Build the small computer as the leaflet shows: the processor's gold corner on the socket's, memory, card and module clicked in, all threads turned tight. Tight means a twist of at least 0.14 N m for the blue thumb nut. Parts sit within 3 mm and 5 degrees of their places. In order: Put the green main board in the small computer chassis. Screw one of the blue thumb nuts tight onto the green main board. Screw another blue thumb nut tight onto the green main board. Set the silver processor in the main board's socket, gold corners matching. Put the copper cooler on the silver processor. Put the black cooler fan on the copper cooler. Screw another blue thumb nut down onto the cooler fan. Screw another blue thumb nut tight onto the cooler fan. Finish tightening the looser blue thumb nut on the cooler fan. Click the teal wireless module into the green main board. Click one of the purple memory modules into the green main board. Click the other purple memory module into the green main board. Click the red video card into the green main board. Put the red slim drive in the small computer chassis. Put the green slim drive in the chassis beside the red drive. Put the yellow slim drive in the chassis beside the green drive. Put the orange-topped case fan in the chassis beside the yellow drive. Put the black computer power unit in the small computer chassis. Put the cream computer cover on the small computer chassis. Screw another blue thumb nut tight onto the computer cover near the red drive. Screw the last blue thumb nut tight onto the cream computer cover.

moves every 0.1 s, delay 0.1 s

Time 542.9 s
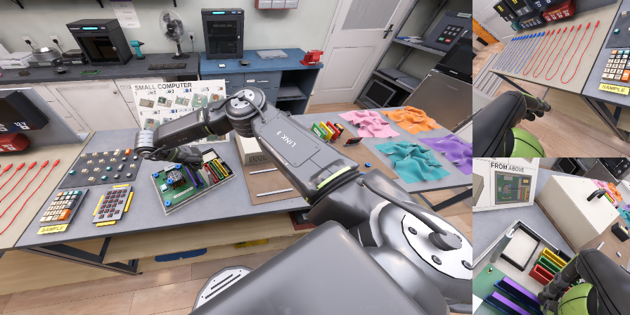C548 R457622346500600499583500556000t514540624i523548625m506550625r490541562l478540556e506547327 L357584244500600500589500455096t515512623i521394624m504394625r487393622l472396602e384578169 E472548

R501502499
R502505499501500500500
R502506499t500504498i500502500
R501505499t500503499
R501506499t501506498i500501500m500499500r500500501l500500501
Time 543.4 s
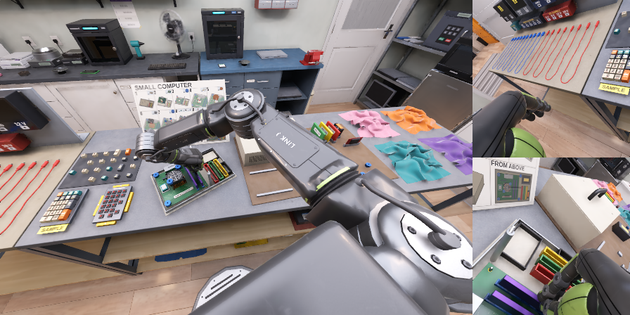C548 R457624346501600500583500556000t514540624i523548625m506549624r490541561l479540555e505548326 L357584244500600500589500455096t515512623i521394624m504394625r487393622l472396602e384578169 E472548

R501508499t502515495i499497498m499496498r499500500l500500499
R501510499t503522492i498494497m499494497r500501498l500501498
R501512499i498494497
R502512499r500501497l500501498
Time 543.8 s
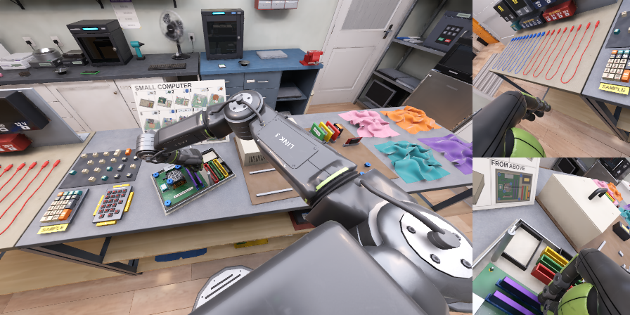C548 R456625347500600500583500556000t513541624i522546624m505548623r490541560l479541554e505549327 L356584244500600500589500455096t515512623i521394624m504394625r487393622l472396602e384578170 E472548

Rr500501497l500501498
hold
hold
R503507499r499501498l500500499
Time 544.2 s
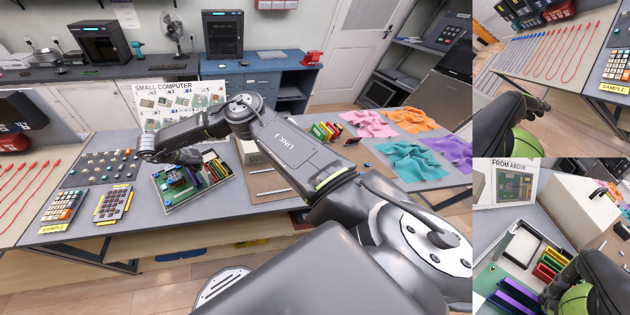C548 R456625347500600500583500556000t513541624i522545624m505547622r490542557l478542552e505549327 L356584244500600500589500455096t515512623i521394624m504394625r487393622l472396602e384578170 E472548

R503503499
R502501499t504518493i499496498m500496499
R502499498t503517493i499497498
R502498498t503516494r500500501
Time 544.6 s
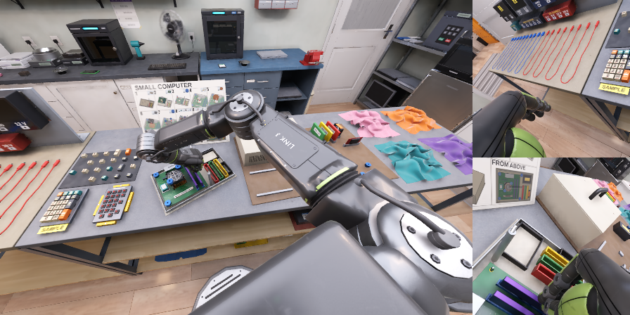C548 R457625346500600500583500556000t513542624i523546624m505548623r490543556l478542551e506548326 L357584244500600500589499455096t515512623i521394624m504394625r487393622l472396602e384578169 E472548

R502497498t503514495i499498499m500497499l501500501
R501496499t503515495m500496498
R501495500r500499501
R501494500i499497498
